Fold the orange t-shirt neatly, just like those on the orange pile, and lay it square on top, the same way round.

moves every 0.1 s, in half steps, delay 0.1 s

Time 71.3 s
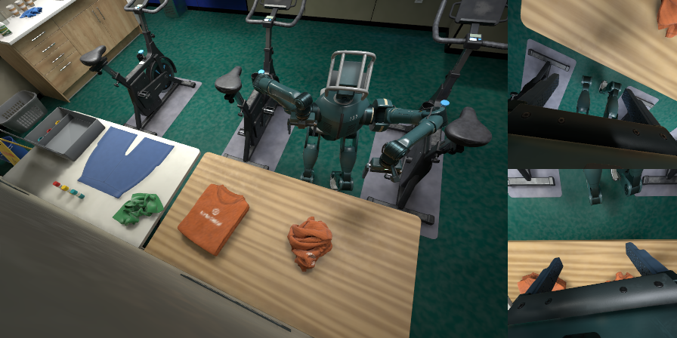C558 R531741445501600500598499480110e486703502 L612755383501600500402501519110e670713428

hold
R500498500 L500498500
R500490500e500490500 L500490500e500490500
R500478500e500478500 L500478500e500478500
R500468500e500466500 L500468500e500466500
R500460500e500460500 L500460500e500460500
R500452500e502456499 L498452501e498456501
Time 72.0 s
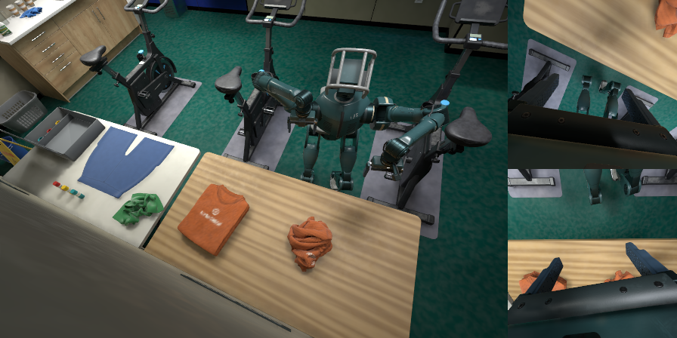C558 R531736445501600500598499480110e486699502 L612750383501600500402501519110e670709428

R500448500e502456499 L498448501e496456501
R500452500e502458499 L500452500e498458501
R500458500e500458500 L502458499e500460500
R500460500e500458500 L502460499e500460500
R500462500e500458500 L500462500e500460500
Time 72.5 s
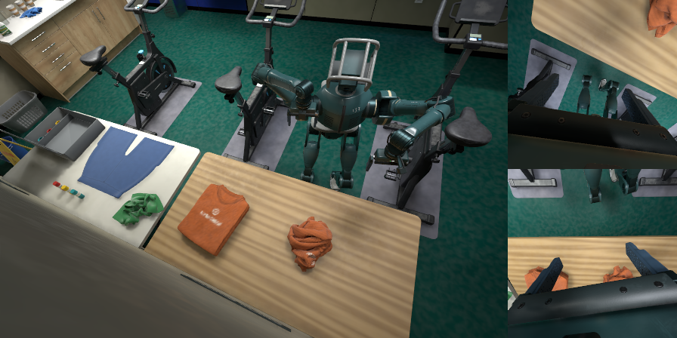C558 R531723445501600500598499480110e487688502 L612737383501600500402501520110e669697428

R500460500e500460500 L500460500e500460500
R500460500e500460500 L500460500e500460500
R500458500e500460500 L500458500e500460500
R500460500e500460500 L500460500e500460500
R500462500e500460500 L500462500e500460500
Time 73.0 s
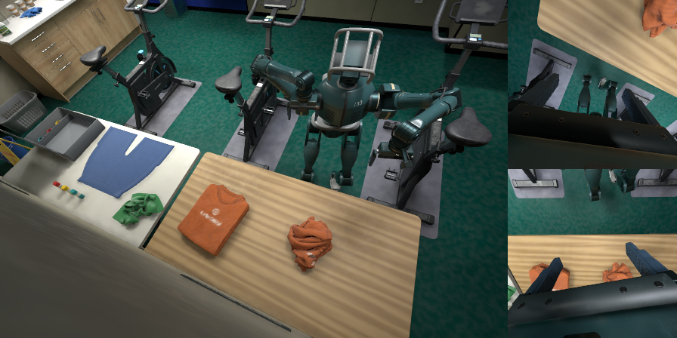C558 R531712445501600500598499480110e487677502 L612726383501600500402501519110e669686428

R500462500e500460500 L500462500e500460500
R500462500e500460500 L500462500e500460500
R500460500e500460500 L500460500e500460500
R500460500e500460500 L500460500e500460500
R500458500e500460500 L500458500e500460500
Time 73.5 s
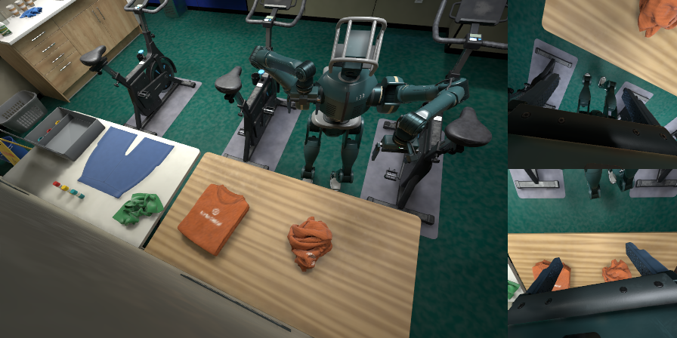C558 R531702445501600500598499480110e487666502 L612716383501600500402501519110e669675428

R500462500e500460500 L500462500e500460500
R500462500e500460500 L500462500e500460500
R500462500e500460500 L500462500e500460500
R500462500e498460501 L500460500e502460499
R500466500e496460499 L500466500e504460499
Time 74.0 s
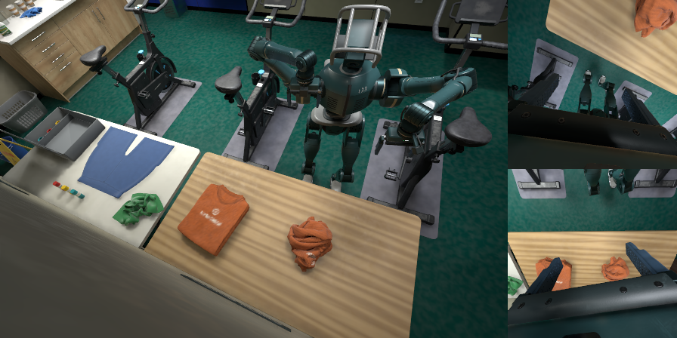C558 R531691445501600500598499480110e487655502 L612705383501600500402501519110e669664428

R500476500e496468499 L500476500e504468499
R500486500e498482501 L500488500e502482499
hold
hold
hold
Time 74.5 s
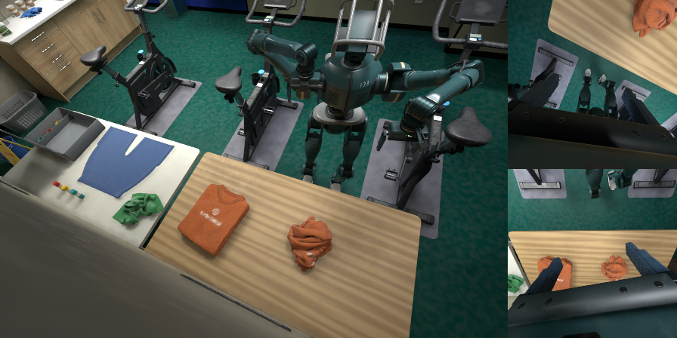C558 R531686445501600500598499480110e486648502 L612700383501600500402501519110e670658428

hold
E496507
E483528
E467554
E457571
E460565
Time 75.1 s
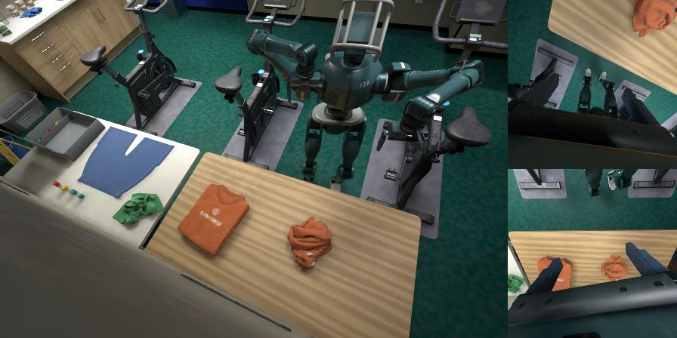C558 R531686445501600500598499480110e486648502 L612700383501600500402501519110e670658428

hold
R500500500
hold
hold
hold
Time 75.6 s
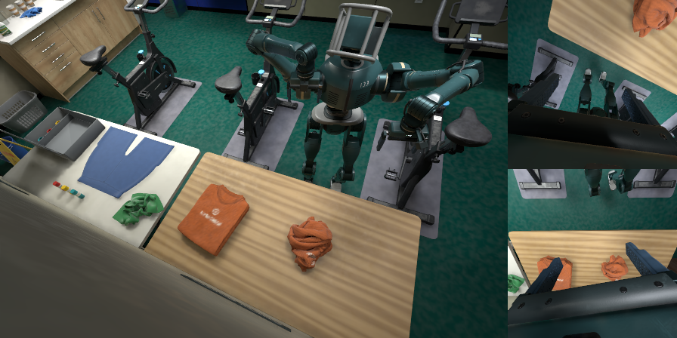C558 R531686445501600500598499480110e486648502 L612700383501600500402501519110e670658428

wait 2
B502501499
B510504494
B522509486
B534514478
B545518472
B553521467
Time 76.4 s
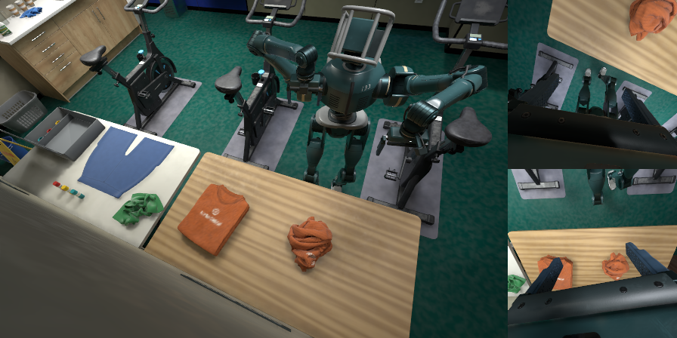C558 R530685439501600499597499477110e488648498 L609699374501600500403501523110e669658416

B558522464
B558522463
B556522465
B550520468
B542516473
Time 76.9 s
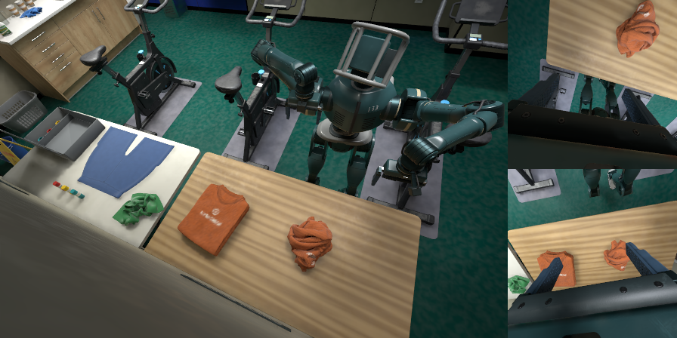C558 R526686415501600500593499464110e492649480 L596700341501600500407501536110e661658376

B531512480
B518508488
B506503496
hold
hold
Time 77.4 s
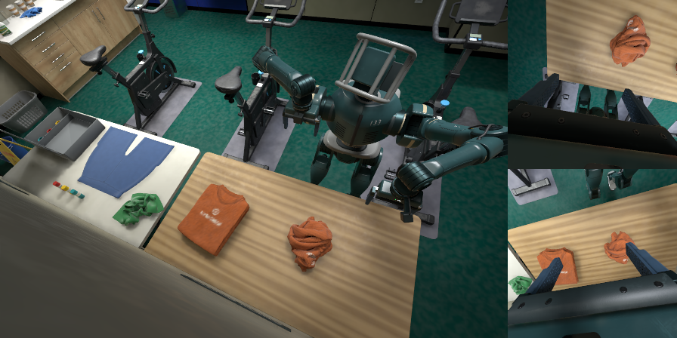C558 R524686404501600500591499458110e494648471 L588700325501600500409501542110e655658356

hold
hold
hold
hold
hold
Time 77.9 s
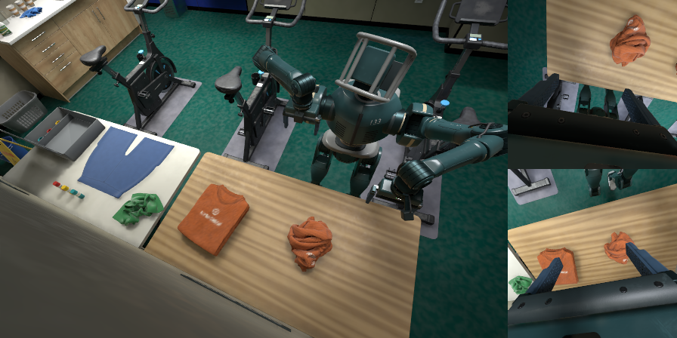C558 R524686405501600500591499458110e494648471 L589700326501600500409501541110e655658357

hold
E504499
E522496
E548492
E566489
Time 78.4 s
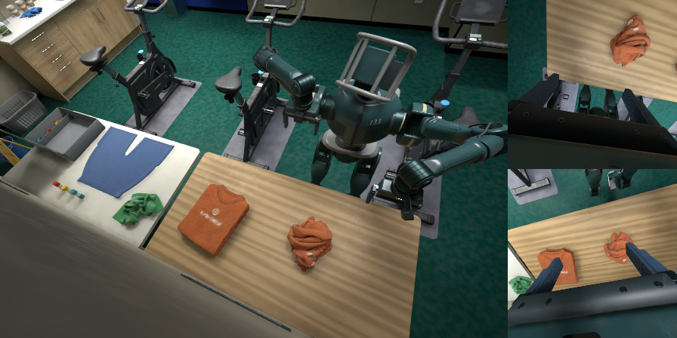C558 R524686405501600499591499458110e494648471 L589700326501600500409501541110e655658357

E564490
hold
hold
hold
hold
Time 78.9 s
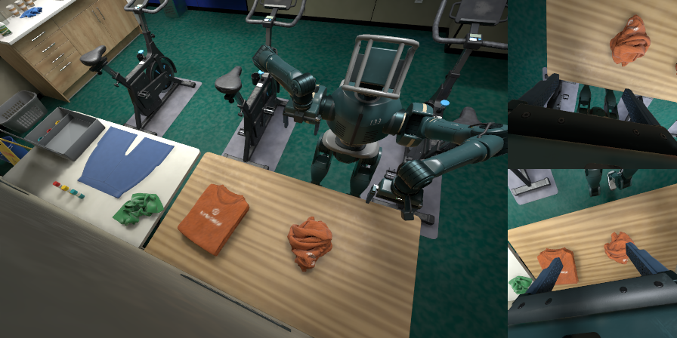C558 R524686405501600499591499458110e494648471 L589700326501600500409501541110e655658357

hold
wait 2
L491510504
L481520511500500500496
L467532519
L458542523500500500495
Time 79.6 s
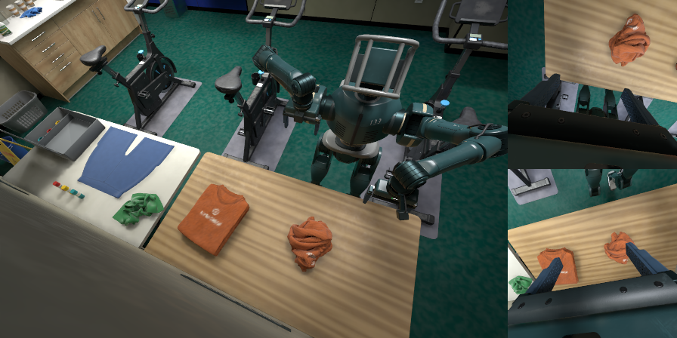C558 R524686405501600499591499458110e494648471 L586703328501600500409501541106e654658356

L449556528
L445562529500500500497e464508492
L445566529e460508494
L446568531501500502496e459512492
L448570530
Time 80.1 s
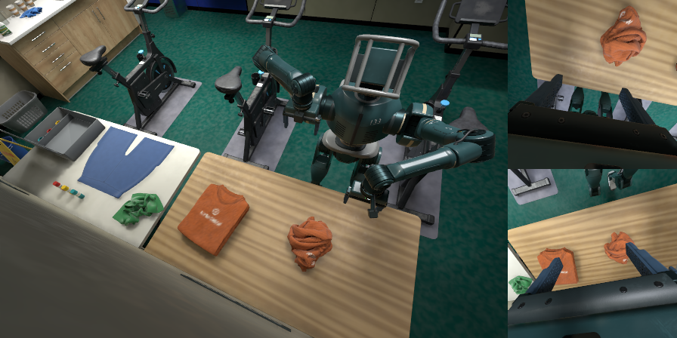C558 R524686405501600499591499458110e494648471 L572718335501600500409501541095e645660354

L451570527498500501496
L454570525
L457572526501500502497
L459574525e455524494
L460574523500498500496
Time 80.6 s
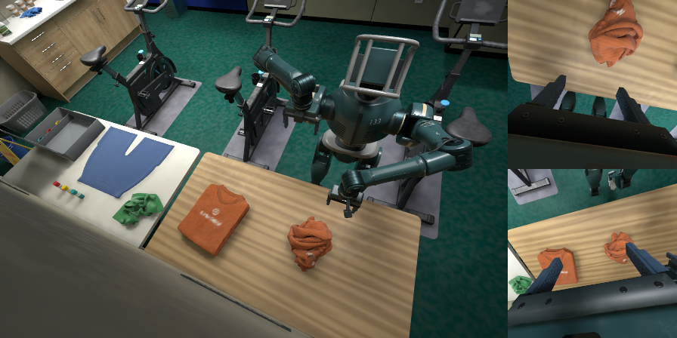C558 R524686405501600499591499458110e494648471 L559738343500600500409500541088e633666351

L462572522
L465576520501500502496
L469576519
L471576518498500501497
L473578517498500501500e456534505
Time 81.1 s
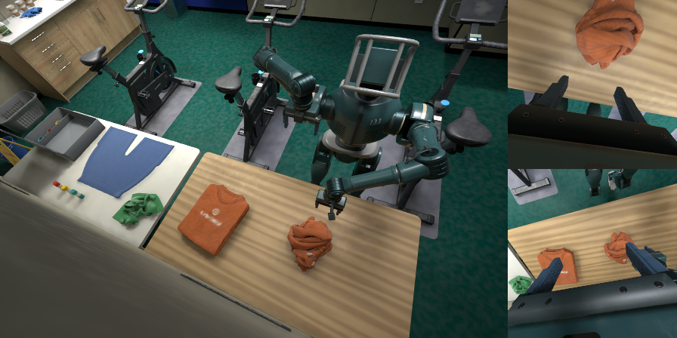C558 R524686405501600499591499458110e494648471 L550758348500600501409500541077e621675350

L475580518500500500496
L476580515
L478582514498500501496
L482586513
L482584513
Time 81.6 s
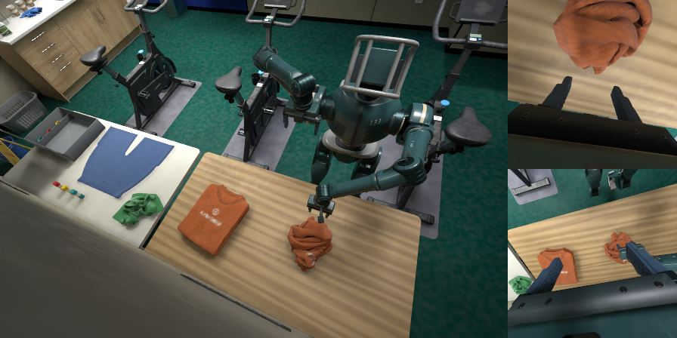C558 R524686405501600499591499458110e494649471 L544780352500600500409501541069e609687351

L485578511e476564500
L489568509501500502496e488562497
L494552505e492552497
L496536502e498542496
L498518501e499522498
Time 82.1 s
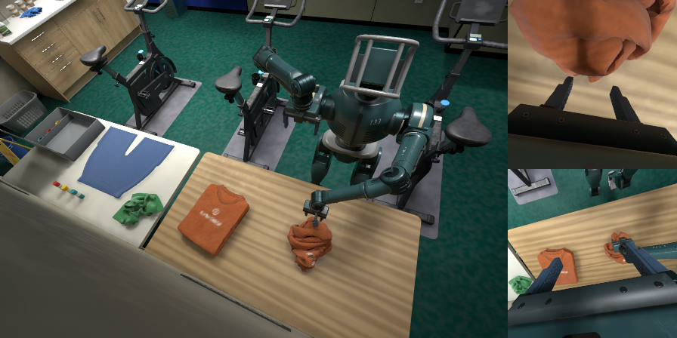C558 R524686405501600499591499458110e494648471 L540798355500600500409500541065e604702351

Le504506498
L500498500
hold
hold
hold
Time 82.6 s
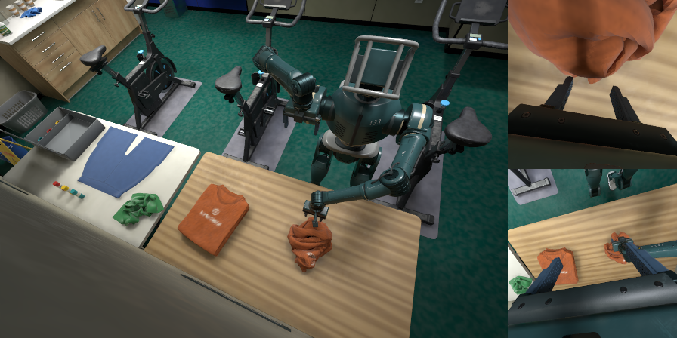C558 R524686405501600499591499458110e494649471 L540799355500600500409500541065e604705351

L500506500500496500500
L499514503499492498496
L498524505499488498500
Re500498500 L497530508500484500494e495528502
L497534508500482500500e497532503
L498532505500482500500e497532503
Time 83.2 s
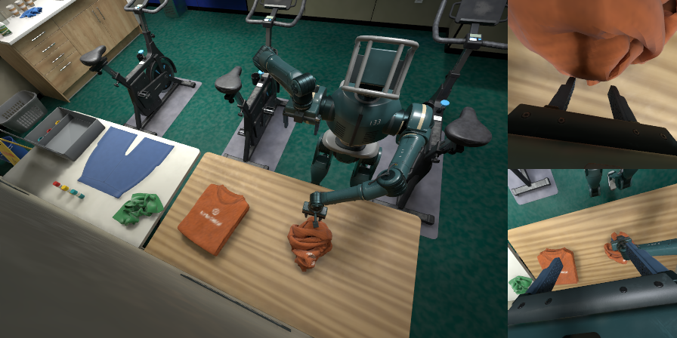C558 R524686405501600499591499458110e494649471 L540804356500600500405500533058e603709352

L498528505500486500500e495528504
L499520503500490500500
L498508501500494500500
hold
hold
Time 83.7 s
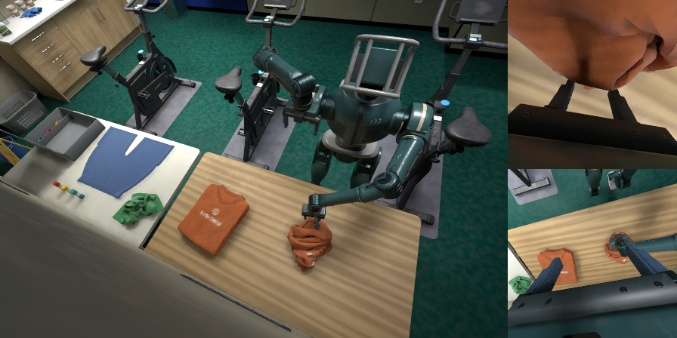C558 R524686405501600499591499458110e494648471 L539810357501600500402501521058e602715353

hold
L500502500
L502506499
L502510499e505520498
L500512500e512522497
L500512500e506518499
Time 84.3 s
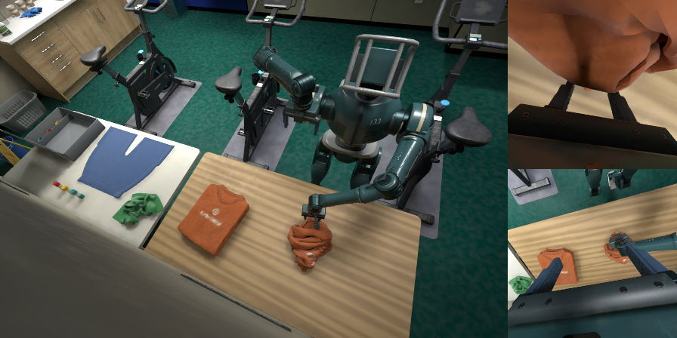C558 R524686405501600499591499458110e494648471 L539811357501600500402501521058e603717352

L500510500
L500510500
L500512500
L500512500
L500512500
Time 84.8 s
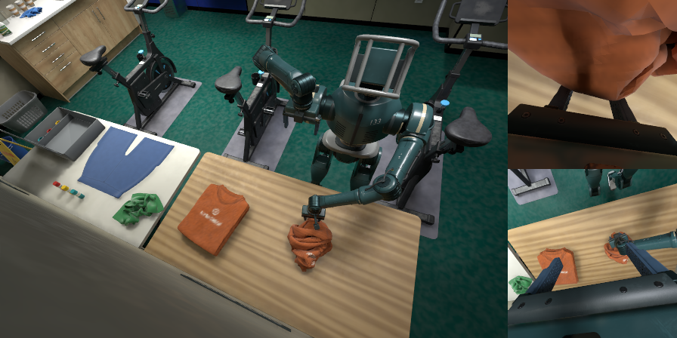C558 R524686405501600499591499458110e494648471 L539814357501600500402501521058e603720353

L500510500501500502497
L500510500
L500512500
L500512500
L500512500
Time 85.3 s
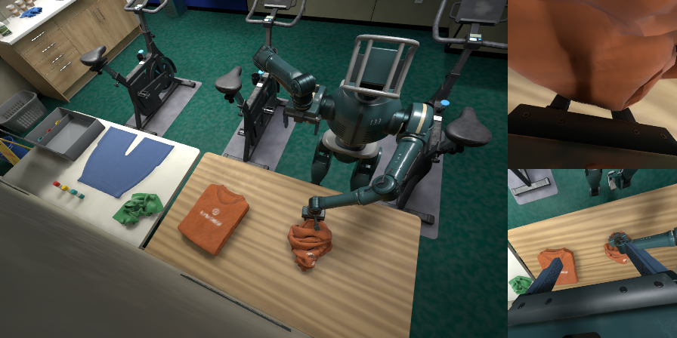C558 R524686405501600499591499458110e494648471 L539817357500600500402500521055e603722353

L500512500
L500500500
hold
L500502500
hold
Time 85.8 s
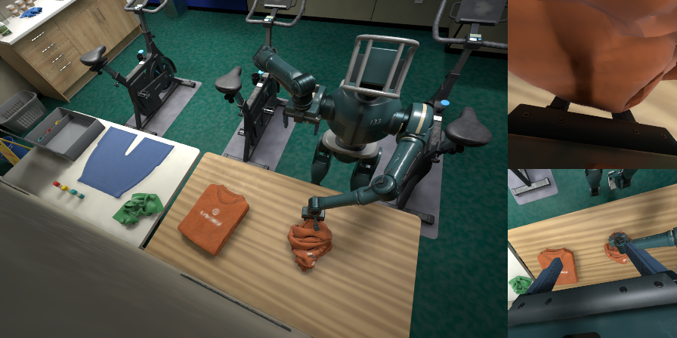C558 R524686405501600499591499458110e494648471 L539818357500600500402500521055e603723354

hold
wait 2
L501502502
hold
hold
L500504500500500500493
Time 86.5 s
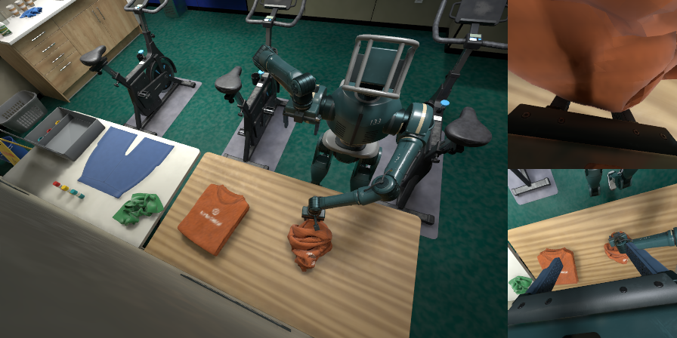C558 R524686405501600499591499458110e494648471 L539818357500600500402500521055e603723353

hold
hold
hold
L500502500500500500492
hold
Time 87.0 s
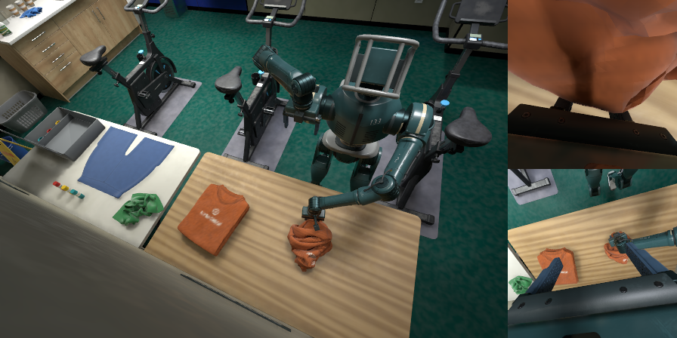C558 R524686405501600499591499458110e494648471 L540818357500600500402500521048e603723354

L498504501
hold
L500502500501500502491
hold
L499502498
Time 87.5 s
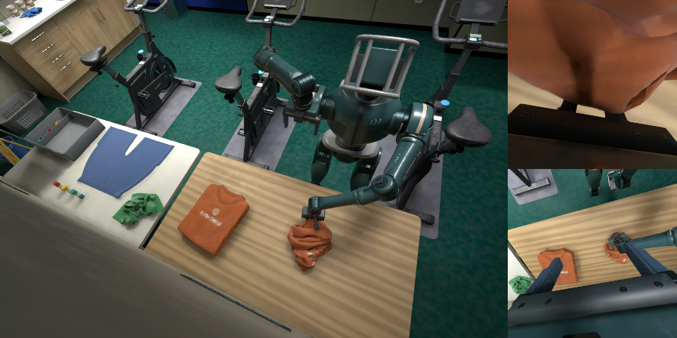C558 R524686405501600499591499458110e494648471 L540818357500600500402500521031e603723354

hold
L498504501500500500492
hold
hold
hold
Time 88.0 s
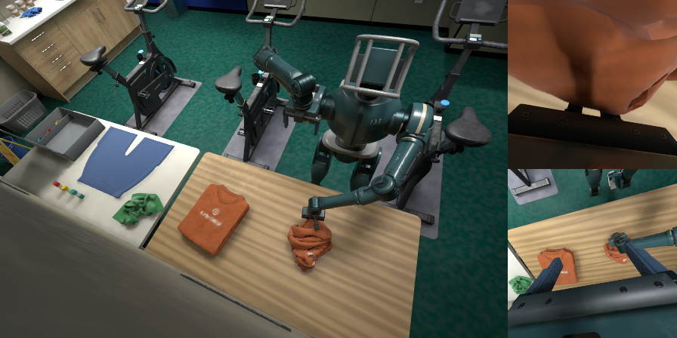C558 R524686405501600499591499458110e494648471 L540818357500600500402500521023e602723354

L500502500500500500492
L500504500
hold
hold
L498502501501502502493
hold
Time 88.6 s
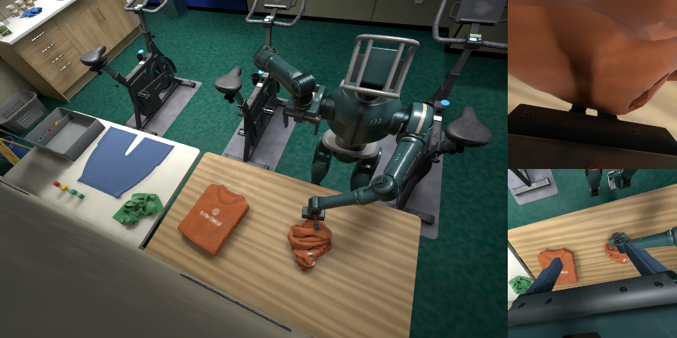C558 R524686405501600499591499458110e494648471 L540818357500600500402501521016e602723354

L498504501
hold
L500504500500500500495
hold
hold
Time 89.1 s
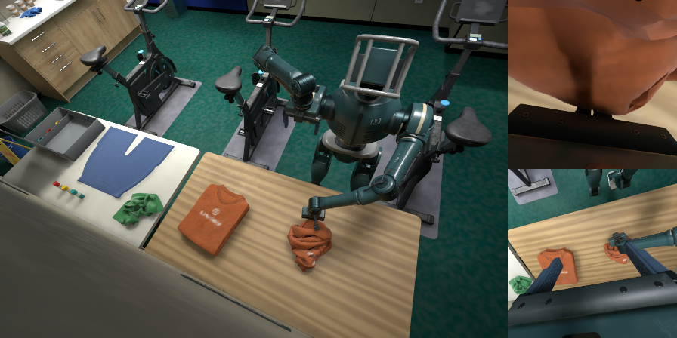C558 R524686405501600499591499458110e494648471 L540818357500600500402500521005e603723354

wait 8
L499486498
L498470496498500501500
L499450492496502502500
L499432492496504502500
L499414487496504502500
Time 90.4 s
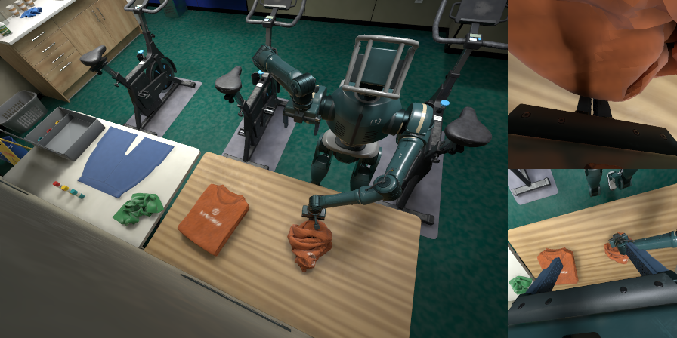C558 R524686405501600500591499458110e494648471 L539814356500600499402500522005e604719352

L498404486495504502500
L498400486495506502500
L498400486495506502500
L499400483491508504500
L497400479485510507500
